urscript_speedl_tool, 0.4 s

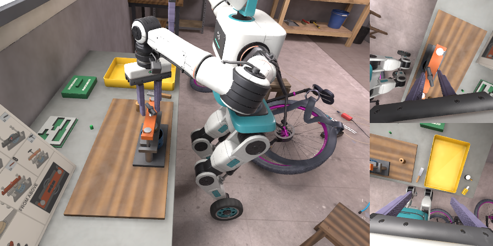R -39 334 1060, 0 100 0, -6 0 100, 128. L -85 469 604, 0 100 0, -87 0 -50, 41. Base. Camera 656, 4 65 76, 100 -7 0

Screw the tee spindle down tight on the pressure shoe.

speedl(in_tool([0.000, 0.000, 0.000, 0.00, 0.00, 0.00]), a=5) # right
rq_move(0) # right
speedl(in_tool([-0.009, -0.009, 0.000, 0.00, 0.00, 0.00]), a=5) # left
rq_move(176) # left
set_base([0.000, 0.000, 0.000])
